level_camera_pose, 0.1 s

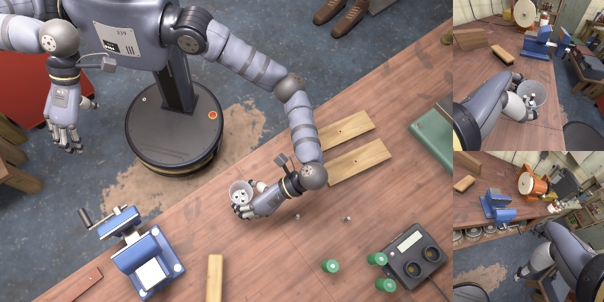R -344 747 327, 0 100 0, -25 0 -97, 96, tips 15 -12 123, 21 106 124, 4 106 125, -13 107 122, -28 104 102. L 32 972 213, -60 72 35, 49 -1 87, 55, tips 15 -13 125, 21 -83 125, 4 -83 125, -12 -77 122, -27 -79 109. Camera 1021, -1 94 34, 100 1 0
R414687332500600500475500403096t500500500i500500500m500500500r500500500l500500500 L508743303440572535549499587055t500500500i500500500m500500500r500500500l500500500

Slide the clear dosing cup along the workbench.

L504742304440572535549499587041t500492499i500506499m500503499l500501500
